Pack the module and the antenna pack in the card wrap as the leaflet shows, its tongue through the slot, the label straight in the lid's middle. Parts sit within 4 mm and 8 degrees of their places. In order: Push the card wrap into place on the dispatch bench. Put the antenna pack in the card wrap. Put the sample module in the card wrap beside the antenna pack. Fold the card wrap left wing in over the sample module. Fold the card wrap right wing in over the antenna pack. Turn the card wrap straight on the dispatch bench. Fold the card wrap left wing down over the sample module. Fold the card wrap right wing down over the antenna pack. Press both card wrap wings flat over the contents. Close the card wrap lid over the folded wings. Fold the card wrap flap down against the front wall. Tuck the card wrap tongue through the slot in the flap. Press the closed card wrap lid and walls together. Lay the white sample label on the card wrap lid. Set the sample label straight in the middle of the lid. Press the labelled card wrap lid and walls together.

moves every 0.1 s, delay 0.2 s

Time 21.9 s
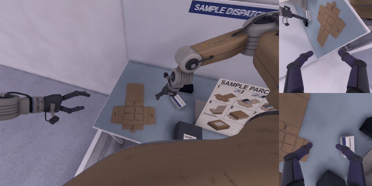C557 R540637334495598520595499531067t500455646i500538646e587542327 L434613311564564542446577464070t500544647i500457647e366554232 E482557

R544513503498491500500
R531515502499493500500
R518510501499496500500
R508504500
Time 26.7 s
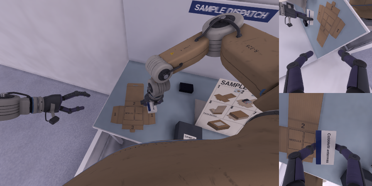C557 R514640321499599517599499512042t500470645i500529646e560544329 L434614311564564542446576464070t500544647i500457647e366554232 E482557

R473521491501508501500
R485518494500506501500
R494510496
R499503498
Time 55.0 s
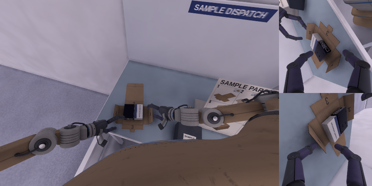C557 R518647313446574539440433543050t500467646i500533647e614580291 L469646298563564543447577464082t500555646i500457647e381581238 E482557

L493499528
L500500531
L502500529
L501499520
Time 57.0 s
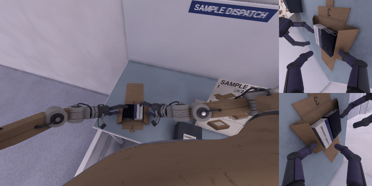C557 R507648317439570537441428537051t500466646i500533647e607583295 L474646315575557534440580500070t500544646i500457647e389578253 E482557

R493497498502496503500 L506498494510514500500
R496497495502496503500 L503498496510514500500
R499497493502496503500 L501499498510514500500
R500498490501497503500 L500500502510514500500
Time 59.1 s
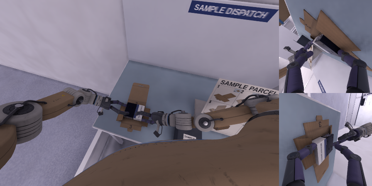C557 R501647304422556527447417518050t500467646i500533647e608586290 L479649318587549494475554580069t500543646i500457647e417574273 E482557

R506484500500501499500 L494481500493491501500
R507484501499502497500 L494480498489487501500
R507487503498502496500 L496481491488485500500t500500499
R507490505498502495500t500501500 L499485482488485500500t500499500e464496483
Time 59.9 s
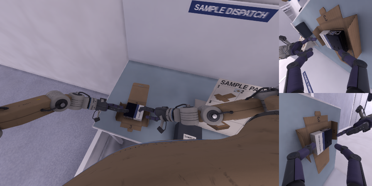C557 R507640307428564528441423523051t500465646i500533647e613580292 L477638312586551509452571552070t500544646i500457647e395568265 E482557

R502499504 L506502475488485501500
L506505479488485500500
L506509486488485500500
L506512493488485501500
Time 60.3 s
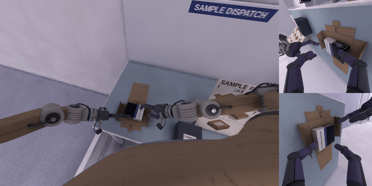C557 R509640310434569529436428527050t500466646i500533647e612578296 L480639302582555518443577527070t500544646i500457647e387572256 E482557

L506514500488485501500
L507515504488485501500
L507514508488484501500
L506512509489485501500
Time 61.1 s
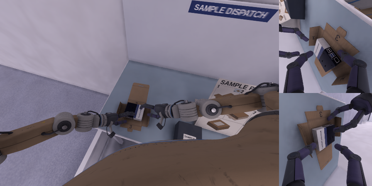C557 R508640310434569528436428527050t500466646i500533647e611578296 L484650304571563530441577477067t500541646i500457647e392582253 E482557

L501502500500500500500t500507501
Lt500508501
Lt500509501
R500499499 Lt500511501
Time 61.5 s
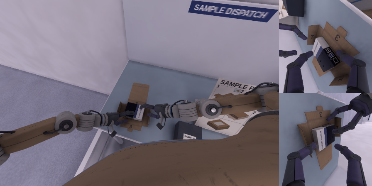C557 R508640310434569528436428527050t500466646i500533647e612578296 L484650305570565531441576473064t500538645i500457647e394582254 E482557

R500500498 Lt500512501
R499502495 Lt500513501
R498505491 Lt500513500
R501505490 Lt500514500
R505504491 Lt500514500
R508504493 Lt500515500
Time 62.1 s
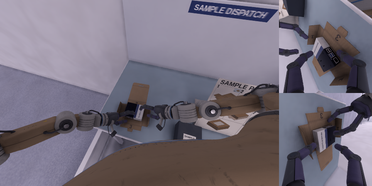C557 R508641309434569528436428527050t500466646i500533647e611579295 L484650305570565531441576473065t500539646i500457647e394582254 E482557

R510505494
R511508495e506496498 Lt500516500
R511509497e505496498
R509510498 Lt500516500
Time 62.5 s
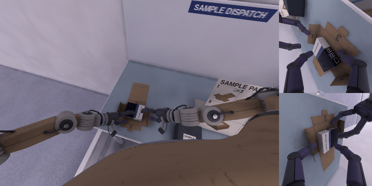C557 R511644306434569528436428527050t500467646i500533647e613579293 L484650305570565531441576473067t500540645i500457647e394582254 E482557

R508511497 Lt500517500
R506510497
R504509498 Lt500518500
R502506499
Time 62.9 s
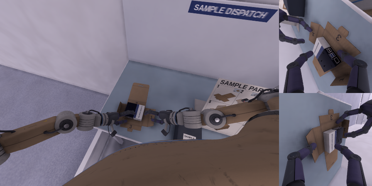C557 R515648305434569528436428527050t500467646i500533647e615579291 L484650305570565531441576473067t500541645i500457647e394582254 E482557

R501504499 Lt500518500
Lt500518500
R499499499
R498494499t500499500
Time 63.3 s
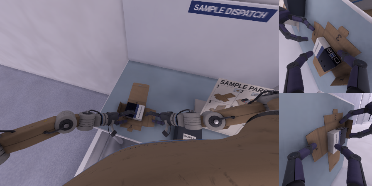C557 R516651305434569528436428527049t500467646i500533647e615580290 L484650306570565531441576473068t500542646i500457647e394582254 E482557

R496488500
R494485501
R493485501
R494489500
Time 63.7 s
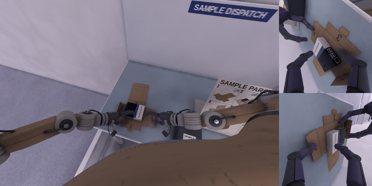C557 R515650305434569528436428527050t500466646i500533647e615579291 L484650306570565531441576473068t500542646i500457647e394582254 E482557

R496493500
hold
hold
hold
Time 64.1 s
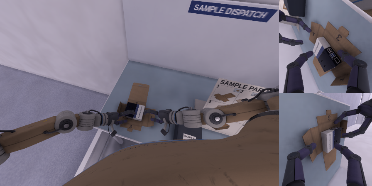C557 R513645306434569528436428527050t500466646i500533647e614579292 L484650306570565531441576473068t500542646i500457647e394582254 E482557

R501496514500495501500 Lt500517500
R501494530500489502500
R500495540500486502500
R497498543500484501500
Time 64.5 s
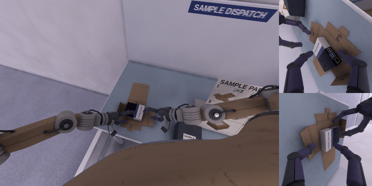C557 R513644310432568526436427524050t500466646i500533647e614577294 L484650306570565531441576474068t500542646i500457647e394582254 E482557

R489501542500484501500
R480503537500484502500
R470504526500485502500
R463505516500486502500e458506526
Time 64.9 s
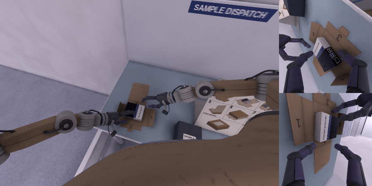C557 R510645327426566510434425509050t500466646i500533647e610571303 L484650305570565531441576473068t500542646i500457647e394582254 E482557

R459505508500490501500
R459504505501493500500
R469503500501496500500
R479501497
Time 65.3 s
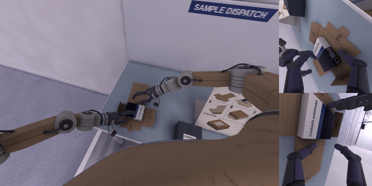C557 R494647333423564496436423497050t500466646i500533647e594574313 L485649305570565531441576473068t500542646i500457647e394582254 E482557

R490500495 Lt500517500
R496499495
R498499496 Lt500516500
R497499496
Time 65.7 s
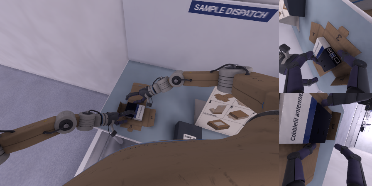C557 R487648332423564495436423495050t500466646i500533647e586576315 L485649305570565531441576473068t500542646i500457647e394582254 E482557

R497499496
R497499497
R500498500
R503499502
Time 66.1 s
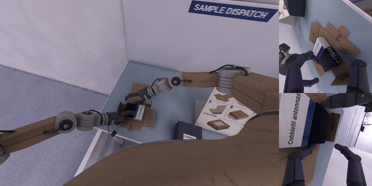C557 R486648330423564495436423495050t500466646i500533647e585577315 L485650305570565531441576473068t500542646i500457647e394582254 E482557

R511499502
R517499501 Lt500516499
R520498498
R519499496
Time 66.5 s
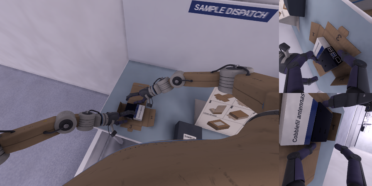C557 R489648331423564495436423495050t500466646i500533647e587576314 L485650305570565531441576473068t500542646i500457647e394582254 E482557

R511499494
R503499494
R499499495
R499499496
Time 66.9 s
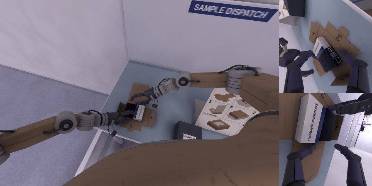C557 R494648330423564495436423495050t500466646i500533647e592575313 L485650305570565531441576473068t500542645i500457647e394582254 E482557

R500499498 Lt500516500
R501498501
R502498503
R502498503
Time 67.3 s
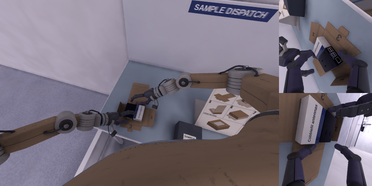C557 R494648329423564495436423495050t500466646i500533647e593575312 L485650305570565531441576473068t500542645i500457647e394582254 E482557

hold
Lt500516501
R500499500
hold
R503498499500501500500
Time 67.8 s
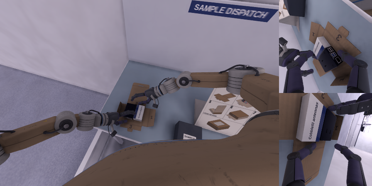C557 R495648330423564495436423495050t500466646i500533647e593575313 L485650305570565531441576473068t500542645i500457647e394582254 E482557

R518497499499505499500 Lt500517500
R535496498499510498500
R543496495499514498500
R546498490499517498500e540488477
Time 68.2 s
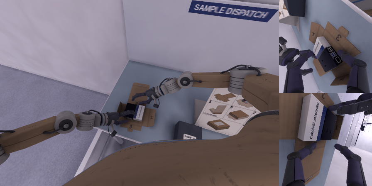C557 R498648331424565497435424498050t500466646i500533647e596574312 L485650305570565531441576473068t500541646i500457647e394582254 E482557

R542501481499517498500
R537503472499518497500 Lt500517499
R525505464499518497500
R515507458500518498500
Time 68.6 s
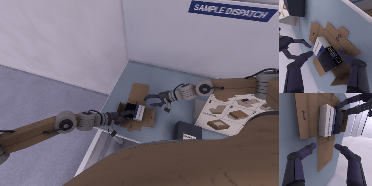C557 R516647327427567513434426514050t500466646i500533647e612570302 L484650305570565531441576473068t500542646i500457647e394582254 E482557

R501508456499517498500
R492507457499517498500
R484505468499516499500t500501500 Lt500516500
R480503479499514499500
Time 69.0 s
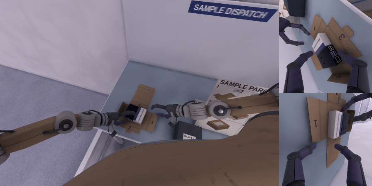C557 R524650313436571530437429531051t500466646i500533647e619573292 L484650305570565530441576473069t500542645i500457647e393582254 E482557

R478501492499510499500t500504500 Lt500515500
R478499498499508500500
R481494501500506502500t500504500 Lt500514500
R484489501500506502500e486514497
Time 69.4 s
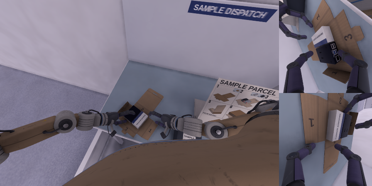C557 R520652305446574541441432544052t500464646i500533647e613585284 L484650306569565531440576473069t500543645i500457647e393582254 E482557

R484484501500506502500t500508499
R483482501500506502500t500511499 Lt500513501
R481482501500507503500t500514499
R484485503501507501500t500503500 Lt500513501
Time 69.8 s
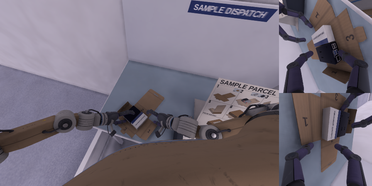C557 R517649306451575544443434549059t500458647i500533647e608590283 L483649306569566531440575473070t500543645i500457647e393581254 E482557

R486487503t500498500 Lt500513501
R485490503t500496500
R484492504500501501500
R484494504 Lt500513500
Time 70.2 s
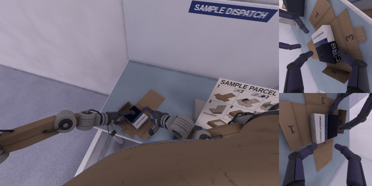C557 R511642307454575548448433553047t500469646i500533647e600598278 L484650306569565531440576473068t500542646i500457647e394582255 E482557

R487496503
R490498502
R494498501
R498499500
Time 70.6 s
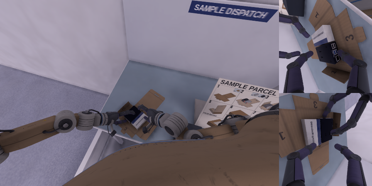C557 R504640308454574548449433554050t500466646i500533647e592602277 L484650306569565531440576473068t500542646i500457647e394582254 E482557

hold
hold
hold
hold
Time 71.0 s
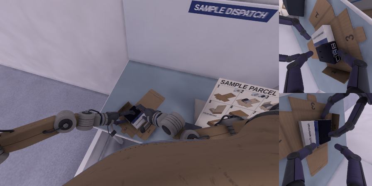C557 R502640308453574548449433554050t500466646i500533647e590603277 L484650306569565531440576473068t500542646i500457647e394582254 E482557

hold
R501499500
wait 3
R502498504501495500500e519484523 L501500498e499499500
R504499508501490501500e535469538 L500496498e497497500
R508500510500487501500e539463538 L499493497e494496499
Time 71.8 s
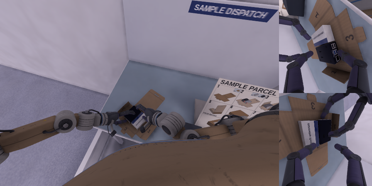C557 R502640309453574548449433554050t500466646i500533647e590602277 L484650306569565531440576473068t500542646i500457647e394582254 E482557

R510502510499484501500e533462532 L495486495504503500500t500509500
R511506512499481500500e525463530 L491479493508506500500t500505500
R510511512499480500500e516468526 L492476499512509500500t500495500
R507513510499479500500e509476520 L495478508514512501500t500491500
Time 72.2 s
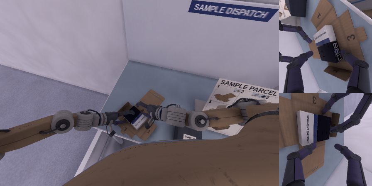C557 R503640313445573542441431543050t500466646i500533647e602590290 L483646304570565531440576476079t500553646i500457647e391579253 E482557

R504514506499479501500 L500484518515513501500t500492500
R501515502499479501500 L503491523515513501500t500495500
R499515498499479500500 L505496524515512501500
R498513496500480500500 L506499523515512501500
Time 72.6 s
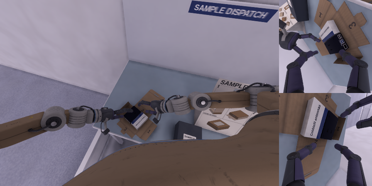C557 R506646318436573524432431525050t500466646i500533647e607581298 L481638308574560532437578500072t500546646i500457647e388575255 E482557

R498511496500483501500 L505501519515512501500
R498509497500486501500 L504503513515512501500
R499505497500491500500 L502504507515512501500
Rt500497501 L500505502515512501500
